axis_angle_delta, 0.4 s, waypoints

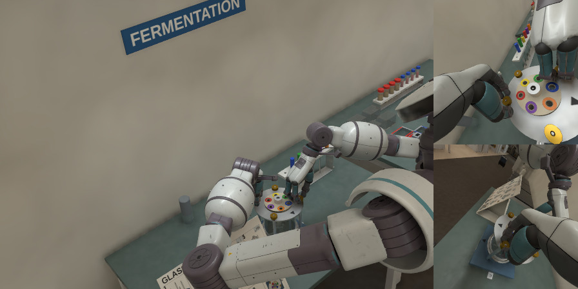R 559 -41 209, 0 0 -100, 10 100 0, 14, tips 19 41 152, 33 77 154, 7 74 154. L 673 83 211, 1 1 -100, -72 69 0, 31, tips 22 -32 153, 33 -83 155, 9 -83 154. Base. Camera -386 929 1378, 70 -46 -55, -61 -78 -12

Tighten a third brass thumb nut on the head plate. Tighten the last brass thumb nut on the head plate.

right position: 0.0 0.0 0.1; rotation: -0.22 -0.17 -0.96 0.5; gripper: 0.0; thumb: 0.5 1.2 -0.3; index: -0.2 -0.6 -0.2; middle: 0.1 -0.6 -0.2
left position: 0.0 0.0 0.0; rotation: -0.05 0.27 -0.96 0.6; gripper: 3.0; thumb: 0.1 0.0 0.0; index: 0.0 -0.1 0.0; middle: 0.0 0.0 0.0
base: 0.0 0.0 0.0
